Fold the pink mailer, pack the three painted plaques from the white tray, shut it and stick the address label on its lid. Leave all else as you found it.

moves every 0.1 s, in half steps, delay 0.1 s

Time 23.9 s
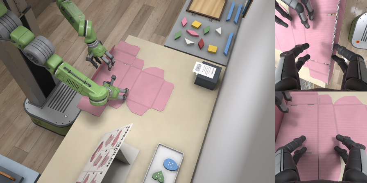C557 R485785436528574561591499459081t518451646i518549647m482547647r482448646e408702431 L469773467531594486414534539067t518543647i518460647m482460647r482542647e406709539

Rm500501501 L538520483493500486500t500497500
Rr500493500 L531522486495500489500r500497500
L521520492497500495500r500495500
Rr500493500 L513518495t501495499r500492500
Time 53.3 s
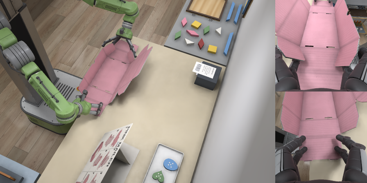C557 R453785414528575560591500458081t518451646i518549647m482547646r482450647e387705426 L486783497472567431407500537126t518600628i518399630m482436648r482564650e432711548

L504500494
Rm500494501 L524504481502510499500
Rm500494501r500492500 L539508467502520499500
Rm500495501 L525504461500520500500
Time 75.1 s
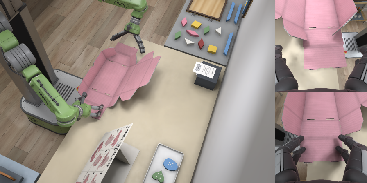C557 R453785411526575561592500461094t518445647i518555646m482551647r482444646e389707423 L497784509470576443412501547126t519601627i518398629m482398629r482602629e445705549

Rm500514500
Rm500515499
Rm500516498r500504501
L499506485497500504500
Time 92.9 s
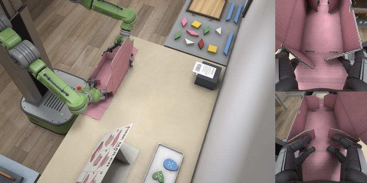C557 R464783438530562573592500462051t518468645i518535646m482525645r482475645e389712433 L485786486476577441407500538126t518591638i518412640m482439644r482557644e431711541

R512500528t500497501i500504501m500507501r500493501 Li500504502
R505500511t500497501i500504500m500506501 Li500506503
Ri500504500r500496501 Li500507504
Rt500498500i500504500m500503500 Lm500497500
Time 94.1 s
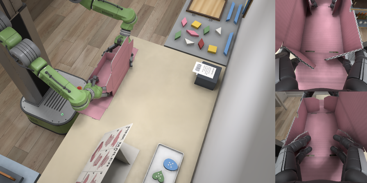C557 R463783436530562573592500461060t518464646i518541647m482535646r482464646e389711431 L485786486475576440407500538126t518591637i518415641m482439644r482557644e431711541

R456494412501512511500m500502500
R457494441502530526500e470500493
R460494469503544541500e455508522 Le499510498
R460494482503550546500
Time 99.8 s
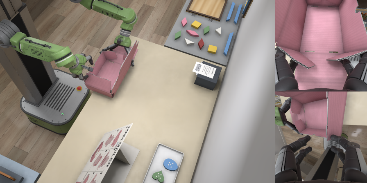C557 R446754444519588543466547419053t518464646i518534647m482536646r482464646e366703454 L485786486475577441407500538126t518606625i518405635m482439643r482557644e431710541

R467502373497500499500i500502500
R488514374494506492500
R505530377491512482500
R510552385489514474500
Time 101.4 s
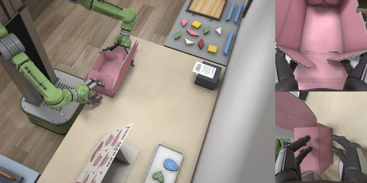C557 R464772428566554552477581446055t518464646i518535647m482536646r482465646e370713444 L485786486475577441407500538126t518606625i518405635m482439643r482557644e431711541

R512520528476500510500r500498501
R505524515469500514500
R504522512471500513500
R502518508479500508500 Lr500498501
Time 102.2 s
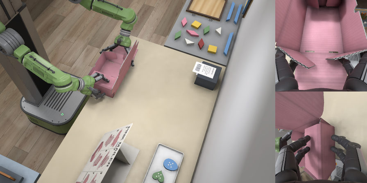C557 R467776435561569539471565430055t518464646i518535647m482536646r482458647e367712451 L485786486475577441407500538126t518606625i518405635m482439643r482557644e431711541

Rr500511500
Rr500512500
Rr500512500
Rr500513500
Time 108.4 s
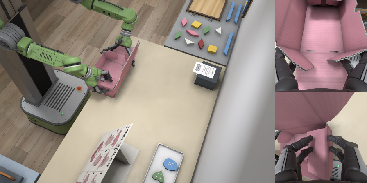C557 R471772435552583520465542416043t518469646i518528646m482531646r482468646e370707454 L486786486475577441407500538126t518606625i518406635m482438643r482557644e432711541

R492508484542500481500r500495501
R496504488526500489500
hold
Rm500499500
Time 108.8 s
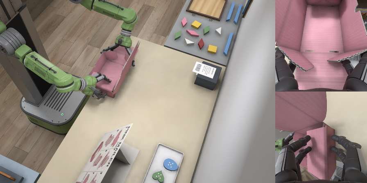C557 R470773432560569540471566430055t518464647i518536646m482537646r482462647e370710449 L486786486476577441407500538126t518606625i518406635m482438643r482557644e432711541

hold
Rr500501500 Lt500490508i500505504
Lt500488510
hold
Rm500498500r500502500 Lt500489509r500498501
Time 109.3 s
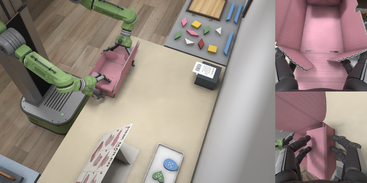C557 R470773432560569540471565430055t518464647i518536646m482537646r482462647e370710449 L486786486476577441407500538126t518600630i518407636m482438643r482557644e432711541

Lt501487510
Lt501487510
Rm500498500r500502500 Lt502488508
hold
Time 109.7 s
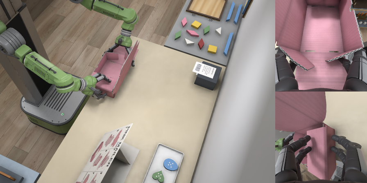C557 R470773432560569540471565430055t518464647i518536646m482537647r482463647e370710449 L486786486475576440407500538126t518589640i518408636m482437643r482557644e432711541

Rr500503499 L493518499t500510492
Rm500497500 Lt499513489
Lt499514488
Lt500504496
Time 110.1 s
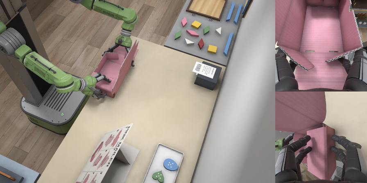C557 R470773432560569540471565430055t518464647i518536646m482536647r482464646e370710449 L486786486475576440407500538126t518598632i518408637m482438644r482557644e432711541

Lt500496503
Lt500493506
Rr500501500
Lt500506495i500508506
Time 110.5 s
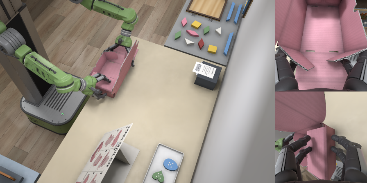C557 R470773432560569539471565430055t518464647i518536646m482536647r482465646e370710449 L486786486475576440407500538126t518598632i518408637m482438644r482557644e432711541

Lt500507493i500507505
Rr500501501 Lt501505494
Lt500502498
Lt500500501
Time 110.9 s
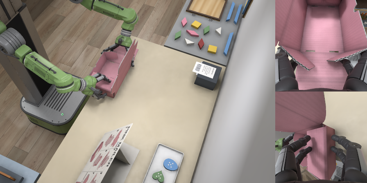C557 R470773432560569540471565430055t518464647i518536646m482536647r482464646e370710449 L486786486476576440407500538126t518603627i518410638m482438644r482558644e432711541

Lt500499502
hold
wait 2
Rr500500499
hold
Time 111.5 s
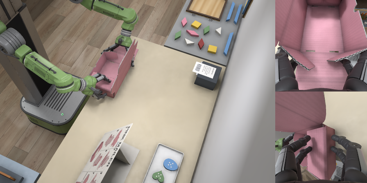C557 R470773432560569540471565430055t518464647i518536646m482536647r482465647e370710449 L486786486476576440407500538126t518603628i518410638m482438644r482558644e432711541

hold
hold
Lt500494504
Lt500487510
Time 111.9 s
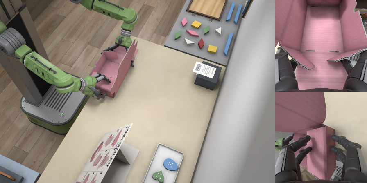C557 R470773432560569539471565430055t518464647i518536646m482536647r482464646e370710449 L486786486476576440407500538126t518602628i518410638m482438644r482558644e432711541

hold
Lt500485511
Lt501484511
Rr500500501 Lt501482511
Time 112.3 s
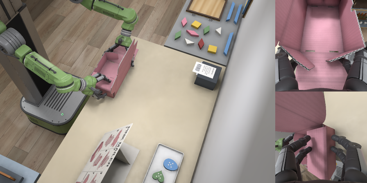C557 R470773432560569539471565430055t518464647i518536646m482536647r482464646e370710449 L486786486475576440407500538126t518590638i518410638m482438644r482557644e432711541

hold
hold
hold
hold
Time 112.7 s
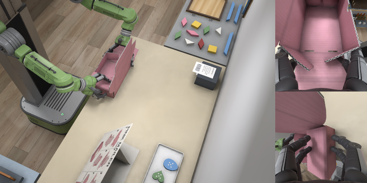C557 R470773432560569539471565430055t518464647i518536646m482536647r482464647e370710449 L485786486474576440408499539126t519586642i518410639m482435643r482555644e432711541

R504500504485500505500t500501500i500499500r500502500
R507500510472500512500t500505499i500493499m500493499r500507499
R506502513469500514500t500507499i500491499m500491499r500510498
R504504509471500513500t500507499i500491499m500490499r500510498
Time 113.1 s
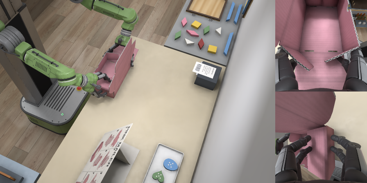C557 R470773433556577530468554422049t518467646i518533646m482534646r482466647e370709451 L485786486474576440408499539126t519585642i518410639m482435643r482555644e432711541

R504510504481500507500t500506499i500493499m500490498r500509498
R503520501t500497501i500504501m500501500r500498501
R501524497504500498500r500496501
R501524497508500498500m500504501
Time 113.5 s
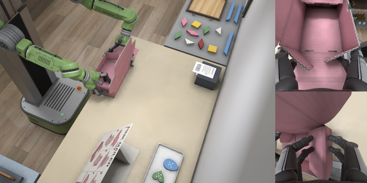C557 R470775434553582521466543417041t518471646i518528646m482530646r482470646e369708453 L485786486474576440408499539126t519585642i518410639m482435643r482554644e432711541

R501520497510500497500r500498501
R501516497509500496500m500501500
R501512497
Rm500499500r500502500
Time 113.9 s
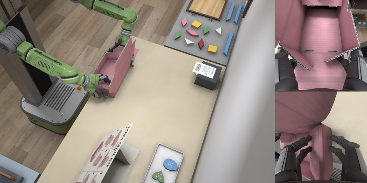C557 R470778434555579526467550420048t518468647i518532647m482533646r482465647e370710452 L485786486474576440408499539126t519585642i518410639m482435643r482554644e432711541

Rr500503500
hold
R502504499498500501500t500503500i500497500m500498500r500501500
R504510500486500507500t500506500i500495500m500495500
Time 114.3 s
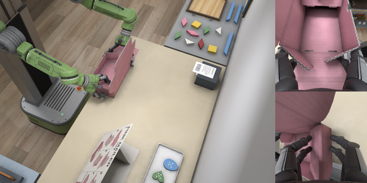C557 R470779434555579526467550420048t518468647i518532647m482532646r482465647e370710452 L485786486474576440408499539126t519585642i518410639m482435643r482554644e432711541

R505516502471500513500
R506516504457500517500t500504500i500495500m500495500
R505516506448500522500t500503499i500496499m500497499r500506499
R504512509445500523500t500507498i500491498m500491498r500513498
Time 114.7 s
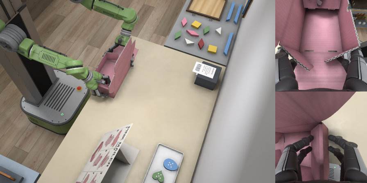C557 R471781434547588506464525410037t518473647i518526646m482527646r482465647e371709454 L485786486474576440408499539126t519585642i518410639m482435643r482554644e432711541

R504512509446500523500t500511497i500486496m500486496r500519496
R505508506454502519500t500509497i500487496m500487496
R505506506464502514500t500495501i500502501m500502501r500502501
R505504506479500508500m500505502
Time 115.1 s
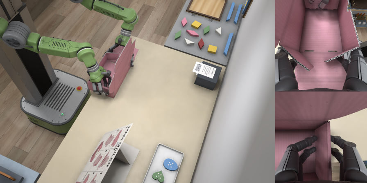C557 R471784434533590472462485409023t518484644i518522645m482521645r482478645e376709458 L485786486474576440408499539126t519586642i518410639m482435643r482554644e432711541

Ri500503501r500496502
Rt500498501m500503501r500497501
Rm500500501
Ri500497500m500499500 L502502499500500500500
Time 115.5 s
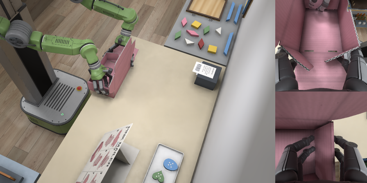C557 R471784435531589466463479410037t518475646i518528647m482526647r482474647e378709460 L485786486474576440408499539126t519585642i518410639m482435643r482554644e432711541

hold
Ri500496499r500501500 Lt499513491
Ri500495499r500502500 Lt499516488i500505503
Ri500494499m500498499r500503500 L495502498t499517487i500505503m500498500r500498500
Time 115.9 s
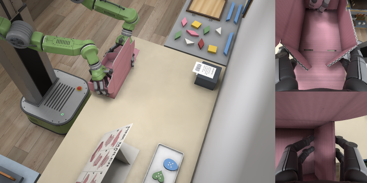C557 R472784435530589467463479410037t518475646i518529647m482526647r482472647e378709459 L486786486474575440408499539126t518587641i518412640m482434643r482556644e432711541

R496498502i500493499 Lt500505496i500505503r500497501
R496498502m500498499r500504499 L493506499502500499500t500496503
R496496502i500492498r500505499 L492510497504498498500t500492506
Ri500491498m500497499 L490512498504498498500
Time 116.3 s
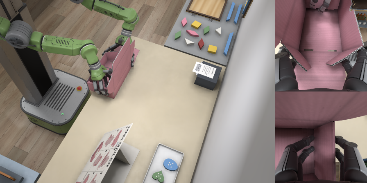C557 R471784435530589467463479410037t518475646i518529647m482526647r482472647e377709460 L486786486474576440408499538126t518594635i518413641m482432643r482556644e432711541

Rr500505499 L490512498
Ri500490497r500506498 L490512498502500499500m500499500
hold
R499498503i500489497r500506498 Lt501498501i500505503r500498501
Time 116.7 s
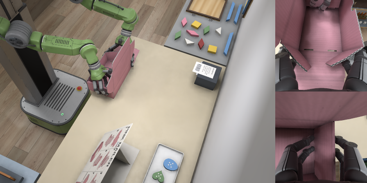C557 R471784435530589467463479410037t518475646i518528647m482526646r482473647e377709460 L486786486475577441407499538126t518590638i518413641m482431643r482556644e432711541

Rt500502500i500495499m500499500r500504499 Lt501496503
R500498500t500505500i500498499m500500501r500502499 Lt502492504m500499500
R499498498i500499500m500501500r500501500
R498498496t500505500m500499500
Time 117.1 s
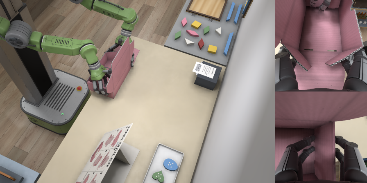C557 R471784435530589467463479410035t518478646i518529647m482526647r482473647e377709460 L486786486475577441408499538126t519587640i518413641m482431643r482556644e431711541

R498498496t500505500i500499500m500499500r500501500 Lt498505497
R497498495t500505500 Lt497504498m500499500
R497498495t500505500 Lt497500500m500498500
Rt500502499i500494498m500495498r500507498 Lt499500501
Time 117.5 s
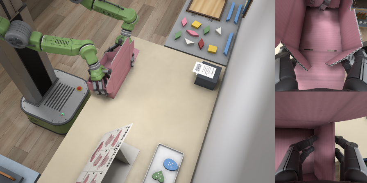C557 R471784434531589467463479410030t518483647i518529647m482526647r482472647e377709459 L486786486475577441407499538126t517588639i518414641m482431643r482556644e431711541

Rt500507497i500486496m500486496r500515496 Lt501502500
Rt500512494i500479493m500479493r500523492 Lt503500500
Rt500512495i500479493m500480493r500520493
hold
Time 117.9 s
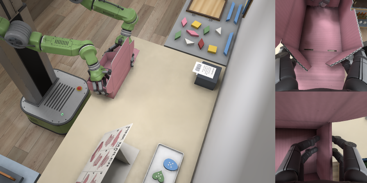C557 R470784433530589466463479410013t518492643i518521645m482518645r482486643e377709459 L486786486475577441407499538126t518589639i518414641m482430643r482556644e431711541

R498498505505498497500t500502499r500504499
R497498504519498493500r500501500
R497498499531500486500
R496496496539500485500t500502499
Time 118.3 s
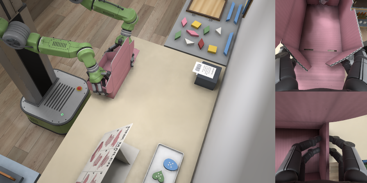C557 R470784432534591475463488408007t518494642i518518644m482515644r482490642e375709458 L486786486475577441408499538126t519588639i518414641m482430643r482556644e431711541

R495496494541500484500i500490497 L492512497500498500500
R496498493539500480500t500505498i500492498m500489496
R496498493531502478500i500495499 Lt499501500
R496498496512506476500t500508496i500497499 Lt498499500i500505503m500499500
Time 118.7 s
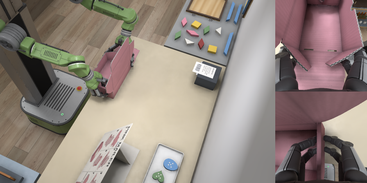C557 R469783431546589501464519409006t518490644i518513643m482514643r482490642e370709455 L486786486475577441408499538126t519588639i518414641m482430643r482556644e431711541

R493500499491508478500m500490496r500501500 Lt498496502i500506503m500498500
R493502504473508478500t501511495i500500499m500491497 Lt499494504i500506504
R493506508463506476500t501511494i500501500 Lt500491505
R493508508463506476500 Lt501489506m500499500
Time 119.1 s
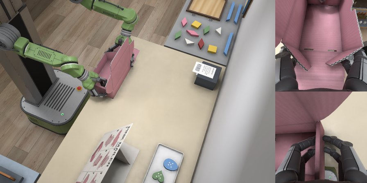C557 R469783431559580490463516408006t518490645i518512642m482513643r482490642e362712458 L486786486475577441407499538126t517587640i518414642m482429643r482556644e432711541

R493512508469504478500t500515494i500494499m500488497r500506499
R495516507475502481500
R494520505484502486500t499512495i500491497m500487496 Lt502506496
R495522503i500490496m500486495 Lt503506496m500499500
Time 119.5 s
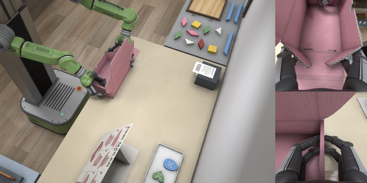C557 R469784432570566472463500407004t519494644i518514644m482513643r482492642e354716461 L486786486475577441408499538126t517585641i518413641m482428643r482555644e432711541

R495526503t500508496i500487495m500485495r500507497 Lt503506496
R494530501498502496500t500508496 Lt502501499m500498500r500498501
R494532501 Lt500499500
R494532501 Lt499499501
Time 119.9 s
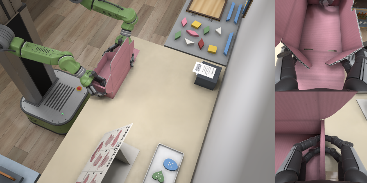C557 R469784432570565472463500407004t519494644i518515644m482514644r482493642e354716461 L486786486475577441407499537126t520591637i518413642m482426643r482556644e432711541

hold
hold
R493520499 L494498496
R494512501 L496488500498500501500
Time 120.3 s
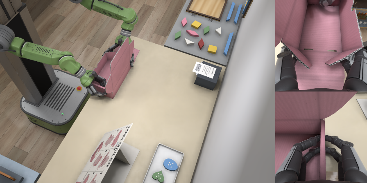C557 R469784432570566472463500407004t519494644i518515644m482514644r482493642e354716460 L486786486475577441407498537126t519590638i518413642m482426643r482555644e432711541

R494510501 L503490510490502503500t498498501
L510500520482504505500t498497501
L513506527479506506500t499498501
L513506527480504505500t500501500
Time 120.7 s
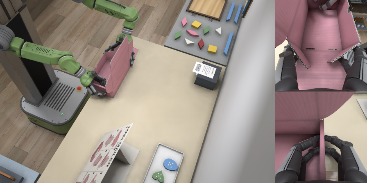C557 R469784433570565472463500407004t519493645i518514644m482513644r482493642e353716461 L487785489472571435408499539126t518588639i518419645m482426643r482554645e434711543

L509504518488502504500
hold
hold
hold
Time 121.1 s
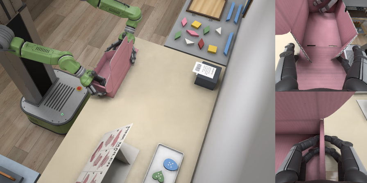C557 R469784433571565472463500407004t519493645i518514644m482513644r482493642e353716461 L489785492469565430408499540126t518590639i518420645m482426643r482554645e440709545

R500500500500500500500 L500500500500500500500
hold
Rt500510495i500489496m500487495r500508496
R497500499
